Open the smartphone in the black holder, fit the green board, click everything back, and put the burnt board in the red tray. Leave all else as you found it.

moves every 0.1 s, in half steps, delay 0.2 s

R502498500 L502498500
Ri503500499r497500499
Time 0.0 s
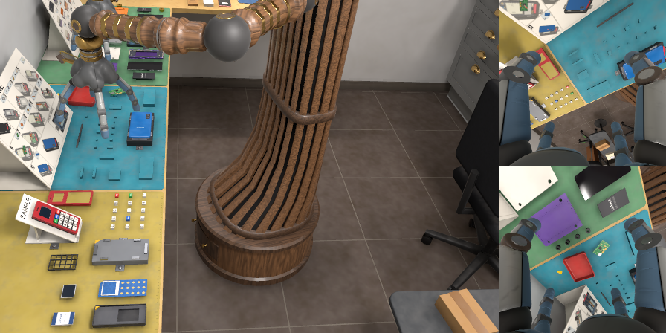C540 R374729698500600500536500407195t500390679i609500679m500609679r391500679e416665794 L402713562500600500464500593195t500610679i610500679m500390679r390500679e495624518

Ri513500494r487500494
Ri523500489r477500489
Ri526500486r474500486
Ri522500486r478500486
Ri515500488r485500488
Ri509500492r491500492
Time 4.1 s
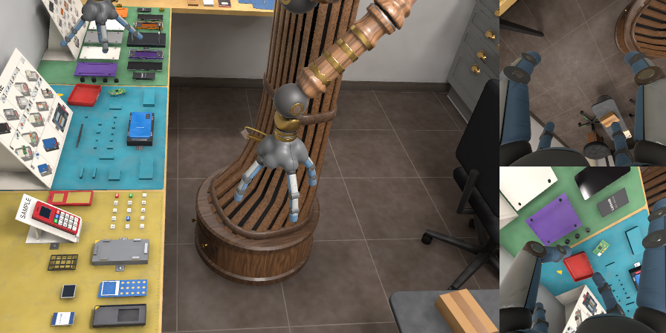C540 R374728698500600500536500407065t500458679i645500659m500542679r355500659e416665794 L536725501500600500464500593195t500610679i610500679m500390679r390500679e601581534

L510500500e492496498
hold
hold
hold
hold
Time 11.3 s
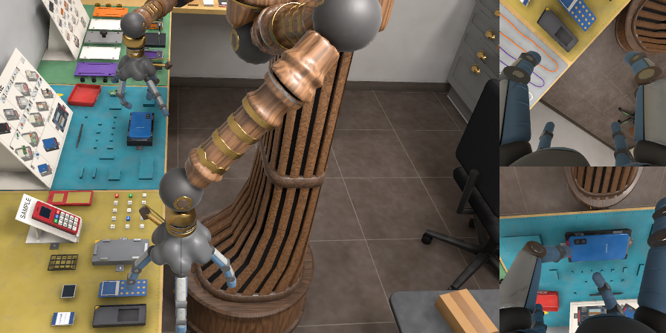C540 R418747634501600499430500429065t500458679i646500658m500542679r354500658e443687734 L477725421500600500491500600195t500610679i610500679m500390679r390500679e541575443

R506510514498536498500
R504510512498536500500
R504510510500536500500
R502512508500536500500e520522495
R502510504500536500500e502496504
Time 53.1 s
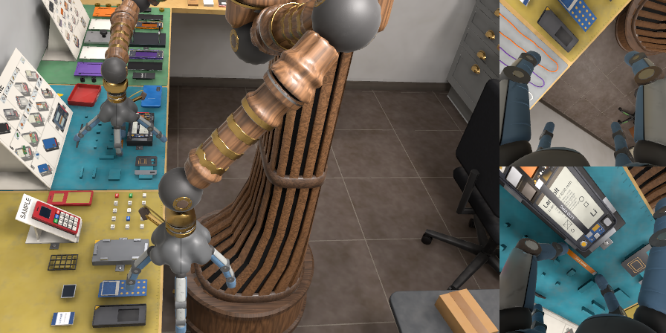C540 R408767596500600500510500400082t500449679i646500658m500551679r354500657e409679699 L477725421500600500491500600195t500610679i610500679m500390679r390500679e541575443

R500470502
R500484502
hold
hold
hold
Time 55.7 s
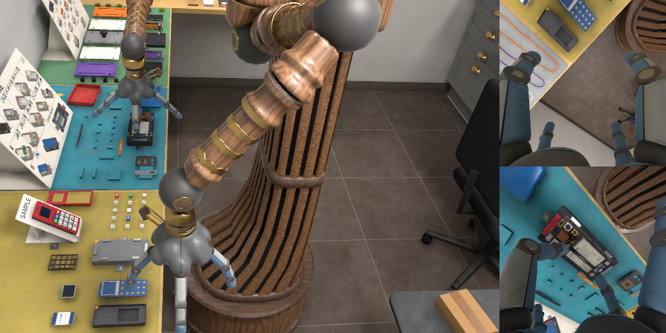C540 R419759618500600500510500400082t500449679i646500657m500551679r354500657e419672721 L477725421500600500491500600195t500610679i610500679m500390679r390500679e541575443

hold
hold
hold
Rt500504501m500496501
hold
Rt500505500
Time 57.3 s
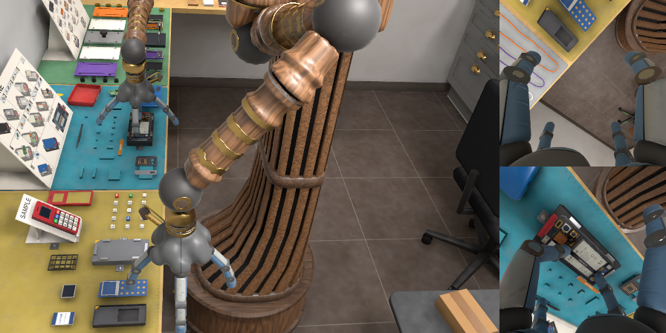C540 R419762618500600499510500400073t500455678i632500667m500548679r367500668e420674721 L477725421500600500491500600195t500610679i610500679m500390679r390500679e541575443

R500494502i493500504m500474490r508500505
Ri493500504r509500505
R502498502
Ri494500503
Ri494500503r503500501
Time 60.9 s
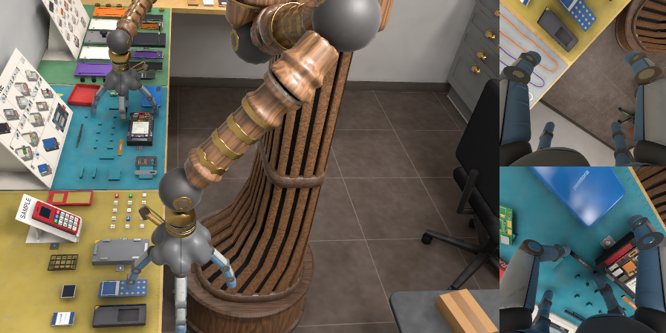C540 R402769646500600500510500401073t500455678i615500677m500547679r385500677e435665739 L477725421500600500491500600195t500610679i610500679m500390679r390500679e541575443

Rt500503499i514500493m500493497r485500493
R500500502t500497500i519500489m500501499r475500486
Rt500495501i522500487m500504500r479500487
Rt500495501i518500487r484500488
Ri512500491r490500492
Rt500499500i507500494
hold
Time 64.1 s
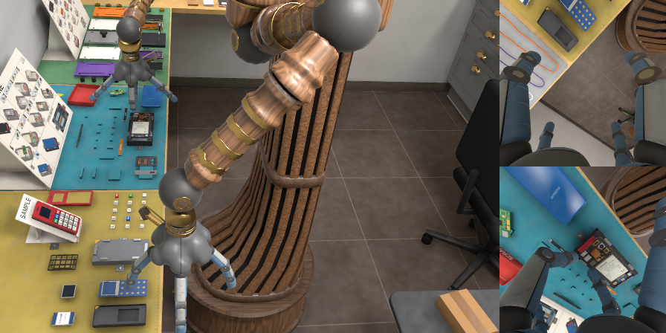C540 R413754638500600500510500401029t500476678i645500658m500524677r354500658e432661739 L477725421500600500491500600195t500610679i610500679m500390679r390500679e541575443

R520498489t500498501i500500499m500502501r496500496
R514498494i505500496r497500497
R512500496i503500497
Rt500498501i503500497
Ri505500496
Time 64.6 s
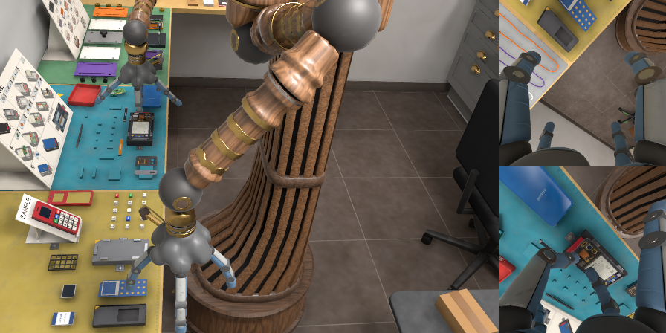C540 R419754635500600500510500401027t500476678i642500662m500523678r355500658e430664736 L477725421500600500491500600195t500610679i610500679m500390679r390500679e541575443

Ri505500496
hold
Rt500503500i504500496m500498500
Rt500509500m500492500
Rt500502499m500497499
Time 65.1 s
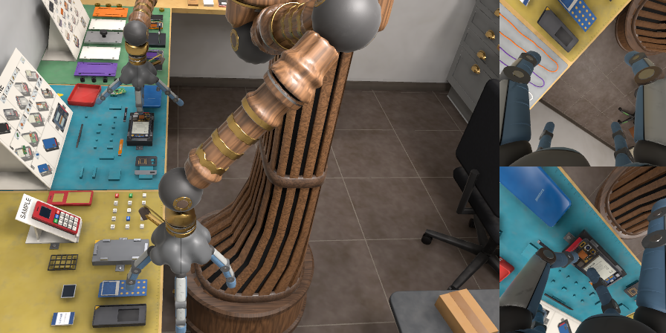C540 R419754634500600500510500401030t500475679i643500660m500525679r354500658e430664736 L477725421500600500491500600195t500610679i610500679m500390679r390500679e541575443

Rt500508496i501500499m500487494r504500504
Rt500504500i504500496m500497500r499500500
Rt500502501
Rt500501502m500501503
Rt500502499i504500496m500497499r500500499
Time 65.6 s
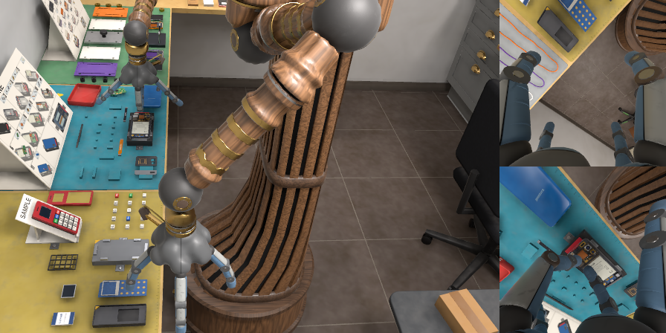C540 R419754634500600500510500401012t500484678i641500662m500516677r355500658e430664736 L477725421500600500491500600195t500610679i610500679m500390679r390500679e541575443

Rt500511494i501500499m500485491r503500502
Rt500501499i505500496m500498499r499500499
Rt500505498i503500497m500492496r499500499
Rt500508496i499500500m500488493r501500500
Rt500512493i494500505m500483489r506500504
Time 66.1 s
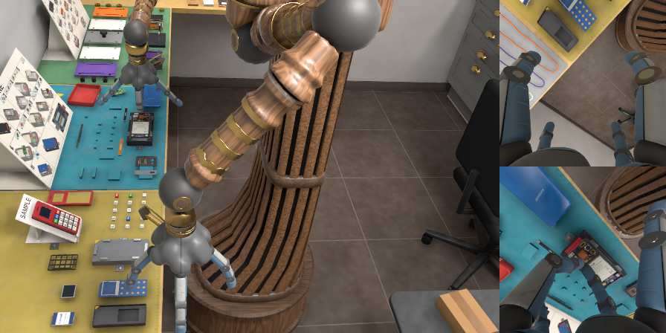C540 R419754634500600500510500401001t500489676i641500662m500510675r360500663e430664736 L477725421500600500491500600195t500610679i610500679m500390679r390500679e541575443

Rt500494503i507500494m500508505r493500494
Rt500493504i511500491r488500490
Ri509500492
Rr495500496
Ri503500498r499500499
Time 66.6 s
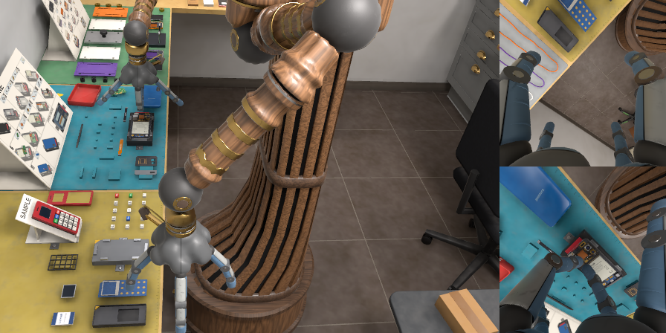C540 R419754634500600500510500401007t500486678i644500660m500512677r357500660e430664736 L477725421500600500491500600195t500610679i610500679m500390679r390500679e541575443

Ri504500496
Ri503500497
hold
hold
R502510502
R502520502
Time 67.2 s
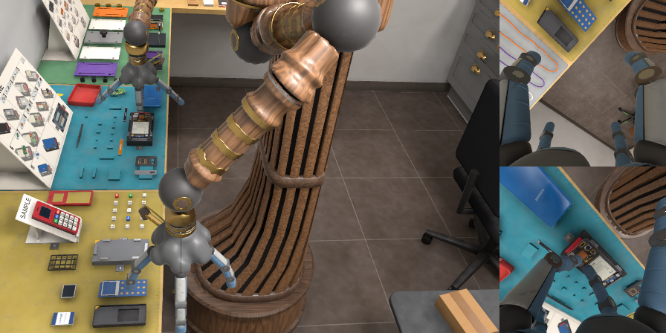C540 R419754634500600500510500401010t500485679i646500657m500515678r354500658e430664736 L477725421500600500491500600195t500610679i610500679m500390679r390500679e541575443

R502528502
R502532502
R502526502
R502518502
R502510502
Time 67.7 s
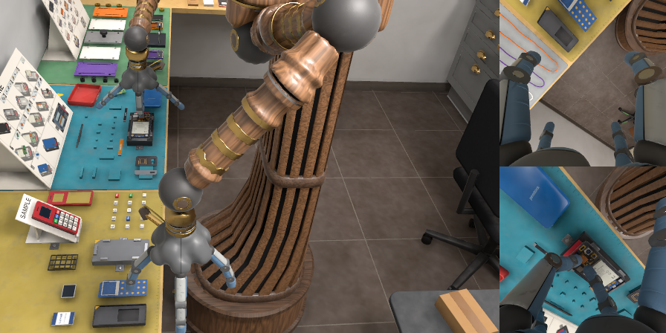C540 R419759634500600500510500401010t500485679i646500657m500515678r354500658e431667735 L477725421500600500491500600195t500610679i610500679m500390679r390500679e541575443

hold
hold
hold
Rt500502500m500498500
Rt500504500m500496500
hold
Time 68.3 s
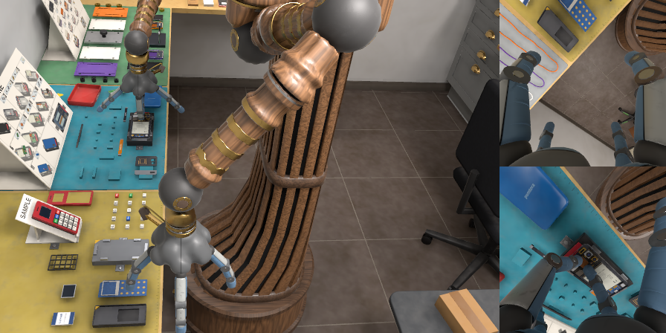C540 R419763634500600500510500401009t500486678i646500657m500515679r354500658e431669735 L477725421500600500491500600195t500610679i610500679m500390679r390500679e541575443

Rt500505500m500495500
Rt500505500m500494500
Rt500505500m500494499
Rt500503498i499500501m500493496r501500501
Rt500511492i494500505m500483488r504500503
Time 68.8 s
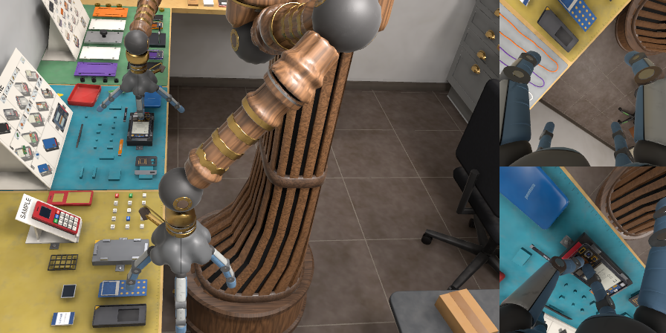C540 R419762634500600500510500401002t500490679i646500657m500512680r354500658e431668735 L477725421500600500491500600195t500610679i610500679m500390679r390500679e541575443

Rt500517487i493500506m500475481r507500506
Rt500519487i492500506m500472480r508500506
Ri492500506r508500506
Ri492500506r508500506
Ri492500505r508500505
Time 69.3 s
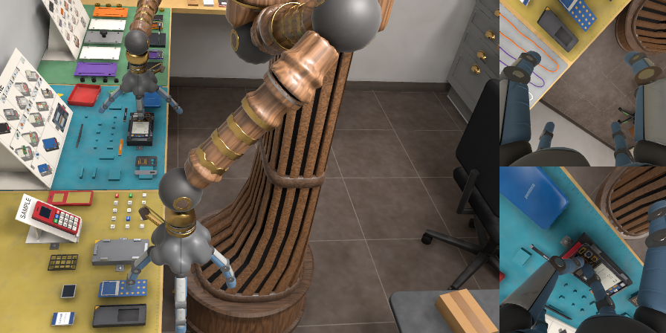C540 R419762634500600500510500401000t500490679i640500663m500510679r360500663e431669735 L477725421500600500491500600195t500610679i610500679m500390679r390500679e541575443

Ri492500505r508500505
Ri492500505r508500505
Ri492500505r508500505
Ri491500505r509500505
Ri492500504r508500504
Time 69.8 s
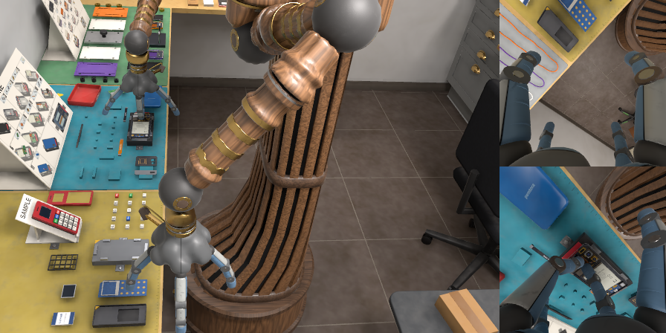C540 R419762634500600500510500401000t500490679i627500671m500510679r373500671e431669735 L477725421500600500491500600195t500610679i610500679m500390679r390500679e541575443

hold
Ri495500502r505500502
hold
R500500502
R500498502500502500500
R502496502500504500500
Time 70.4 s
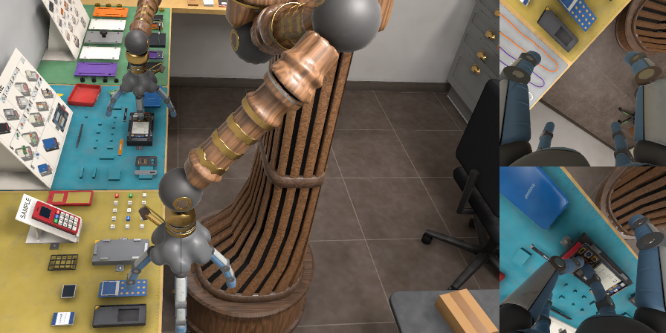C540 R419762634500600500510500401000t500490679i616500677m500510679r384500677e431669735 L477725421500600500491500600195t500610679i610500679m500390679r390500679e541575443

R502496502500506500500
R502496502500506500500
R502498502500506500500
hold
hold
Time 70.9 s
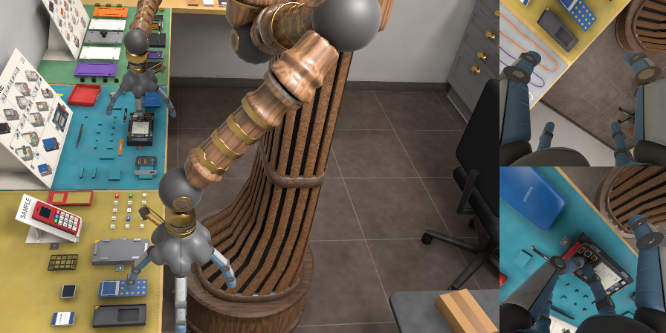C540 R419762634500600500506500400000t500491679i615500677m500510679r384500677e432669735 L477725421500600500491500600195t500610679i610500679m500390679r390500679e541575443

hold
R500496502500494502500
R500492502500490502500
R502484502500492500500
R502476502
R502472502
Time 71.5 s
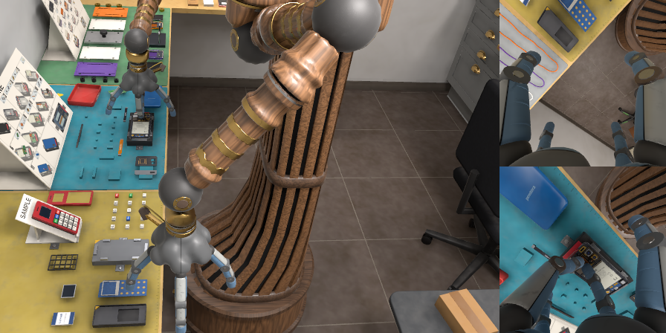C540 R419761634500600500509500400000t500491679i615500677m500510679r384500677e431668735 L477725421500600500491500600195t500610679i610500679m500390679r390500679e541575443

R502472502
R502482502
hold
hold
R500500490t500518488m500473481
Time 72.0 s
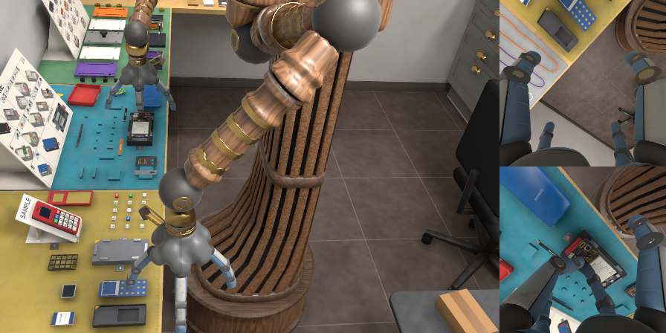C540 R419754634500600500510500401000t500491679i615500677m500510679r384500677e430665736 L477725421500600500491500600195t500610679i610500679m500390679r390500679e541575443

R499498474t500517489m500475483
R499498456t500516489m500476483
R496500444t500516490m500477484e456518449
R496504438t500515491m500477485e454520441
R496506438m500478485e460524441
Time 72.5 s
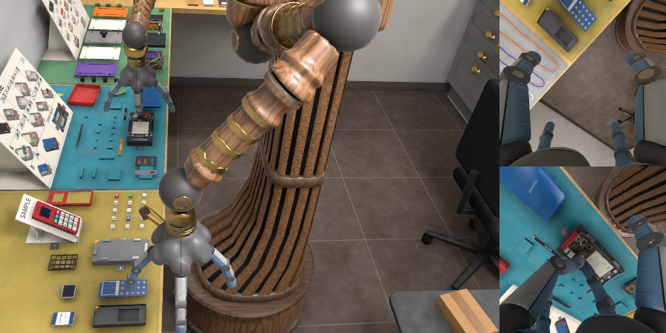C540 R419754630500600500510500401000t500491679i615500677m500510679r384500677e426667731 L477725421500600500491500600195t500610679i610500679m500390679r390500679e541575443

R499514452e473524453
R501520470e485520468
R500522486e494514484
R500520498
R502514502
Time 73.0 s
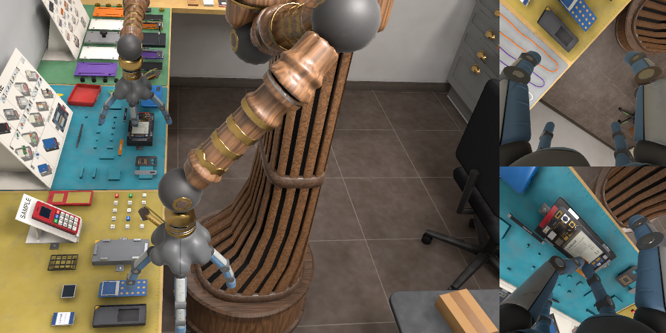C540 R418757615500600501510501401000t500491679i615500677m500510679r384500677e417673717 L477725420500600500491500600195t500610679i610500679m500390679r390500679e541575443

R502508502
R502504502
R502502502
Rt500514491m500479486
R502500502
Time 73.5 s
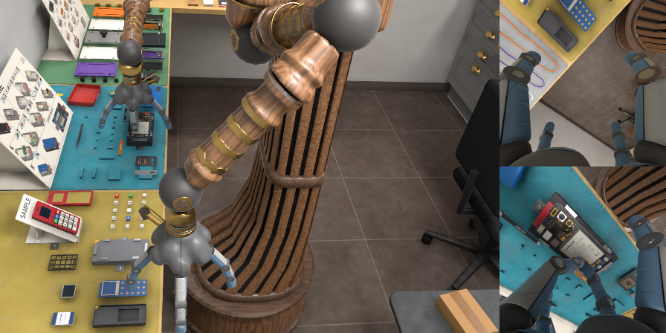C540 R417761613500600500510500401000t500491679i615500677m500510679r384500677e417675716 L477725421500600500491500600195t500610679i610500679m500390679r390500679e541575443

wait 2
Ri501500500
Rt500509494i508500496m500485490r492500496
Rt500500498i517500491m500497496r480500489
Rt500494500i526500484m500505499r478500487
Rt500494500i519500487m500507500r480500486
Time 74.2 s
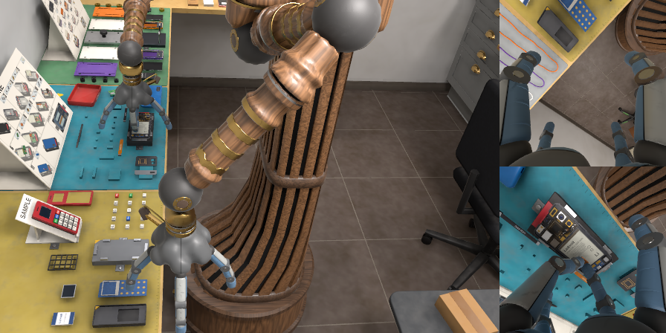C540 R418761613500600500510500401000t500490679i617500676m500510679r383500676e417675716 L477725421500600500491500600195t500610679i610500679m500390679r390500679e541575443

Rt500494501i514500489m500508502r486500489
Rt500497501i507500494m500504502
Rm500501501
Rt500501500
R502496502t500501500
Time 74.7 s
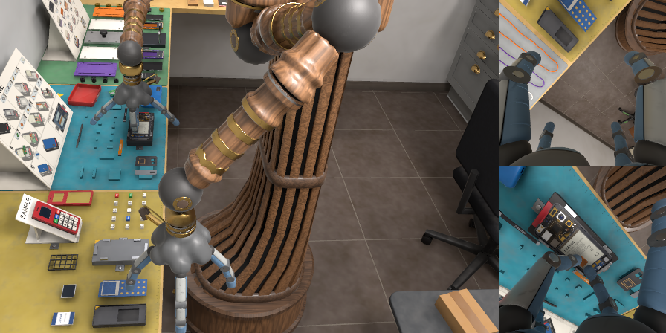C540 R418761613500600500510500401014t500483679i644500659m500517679r356500659e417675716 L477725421500600500491500600195t500610679i610500679m500390679r390500679e541575443

R502490502
R502484502
R502476502
R500462502
R500452502
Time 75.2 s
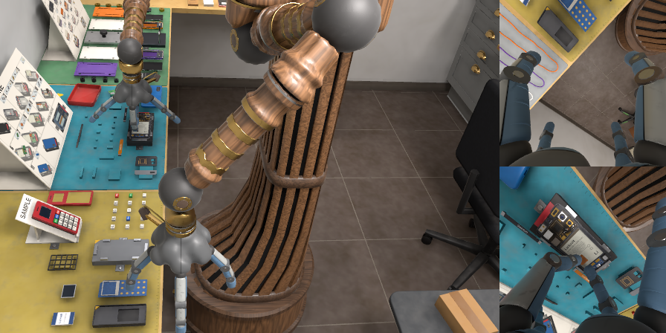C540 R418759613500600500510500401013t500484679i646500657m500517679r354500658e417674716 L477725421500600500491500600195t500610679i610500679m500390679r390500679e541575443

R502466502
hold
hold
hold
Rt500499500
Rt500486505m500513505
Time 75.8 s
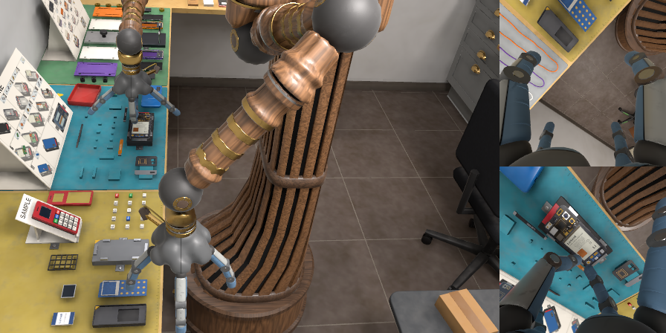C540 R418752613500600500510500401013t500484679i646500657m500517679r354500658e416670717 L477725421500600500491500600195t500610679i610500679m500390679r390500679e541575443

Rt500456509m500543509
Rt500433506m500573505
Rt500429497m500575497
Rt500449492m500556491
Rt500470492
hold
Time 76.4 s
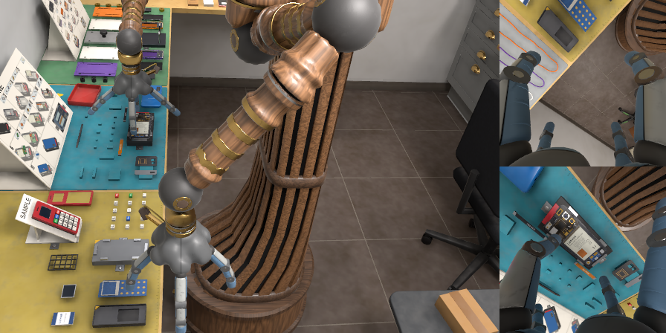C540 R418752613500600500510500401118t500430688i646500657m500568688r354500658e416671717 L477725421500600500491500600195t500610679i610500679m500390679r390500679e541575443

hold
hold
R502498504500504500500t500505500m500499500
R502498506500510500500t500514500m500494500
R504500506500516500500m500489500
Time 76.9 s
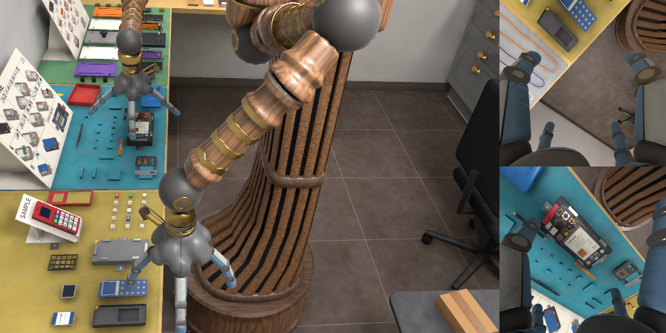C540 R418752613500600500510500401195t500389679i646500657m500609679r354500658e416671717 L477725421500600500491500600195t500610679i610500679m500390679r390500679e541575443

R504500508500518500500t500510499m500490499
R504498508500520500500t500506499m500490499
R504498508500520500500t500505500m500490500
R504500508500520500500t500505500m500489500
R504500510500520500500t500506500m500488500
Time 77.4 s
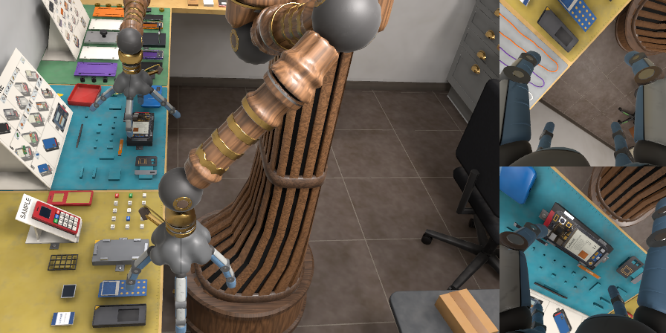C540 R418751615500600500497500400174t500404679i646500657m500597679r354500658e418673718 L477725421500600500491500600195t500610679i610500679m500390679r390500679e541575443

R504500510500520502500t500507500m500489500
R506500510500520502500t500507500m500489500
R506500512500520500500t500507500m500488500
R506498512500520500500t500507500m500488500
R506498514502520500500t500508500m500488500
